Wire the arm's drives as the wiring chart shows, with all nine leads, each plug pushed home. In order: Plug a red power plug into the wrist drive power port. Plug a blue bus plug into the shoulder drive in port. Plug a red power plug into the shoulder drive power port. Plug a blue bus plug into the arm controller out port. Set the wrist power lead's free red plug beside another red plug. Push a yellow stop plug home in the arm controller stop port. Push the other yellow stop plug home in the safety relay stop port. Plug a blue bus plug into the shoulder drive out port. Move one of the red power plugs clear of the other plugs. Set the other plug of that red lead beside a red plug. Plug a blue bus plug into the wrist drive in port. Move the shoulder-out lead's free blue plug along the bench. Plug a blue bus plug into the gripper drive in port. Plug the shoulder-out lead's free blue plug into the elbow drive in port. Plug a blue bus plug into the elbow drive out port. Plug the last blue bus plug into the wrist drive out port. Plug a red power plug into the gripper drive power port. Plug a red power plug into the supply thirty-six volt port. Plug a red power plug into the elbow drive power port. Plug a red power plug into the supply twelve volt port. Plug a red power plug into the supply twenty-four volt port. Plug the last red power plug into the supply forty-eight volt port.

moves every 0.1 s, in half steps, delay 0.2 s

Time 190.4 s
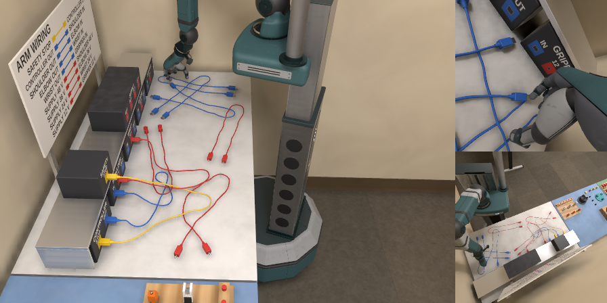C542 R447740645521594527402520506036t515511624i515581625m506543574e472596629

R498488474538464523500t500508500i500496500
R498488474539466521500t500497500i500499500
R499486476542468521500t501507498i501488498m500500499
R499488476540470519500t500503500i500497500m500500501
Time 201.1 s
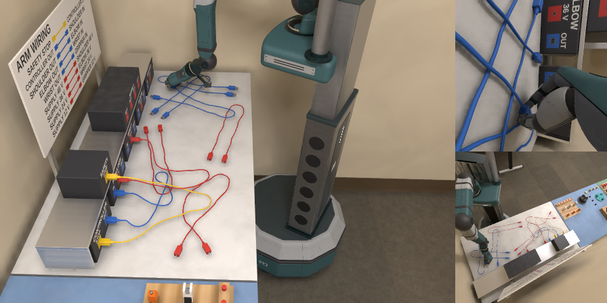C542 R442748642472574561409499459004t515533624i515560626m506544574e489619622

Ri506470485m500500497
R500496500m500500497
R500478500m500500497
R500456500m500500497
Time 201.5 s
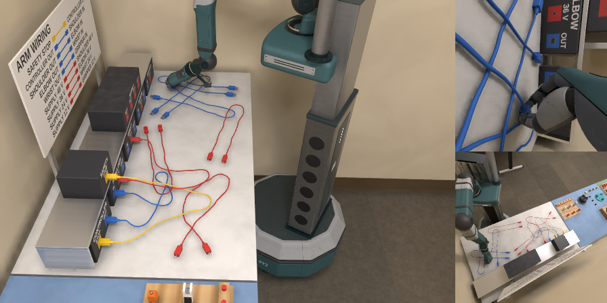C542 R443748642472574561409499459002t515535624i516559625m506544570e489619622

R500446500
R500452500t504530486i506469484m500500497
R499472502
R499490502m500500497
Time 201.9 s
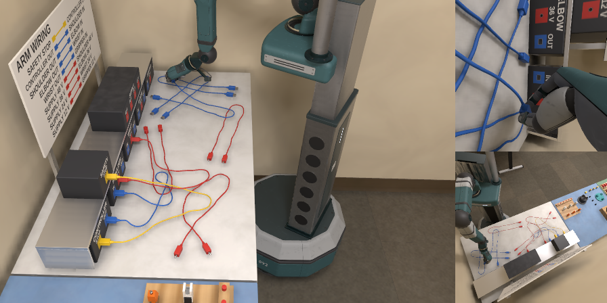C542 R443739642472574561409499459002t515535624i516559625m507544567e490611622

hold
hold
R498498469500492500500m500501498
R497496436502484501500
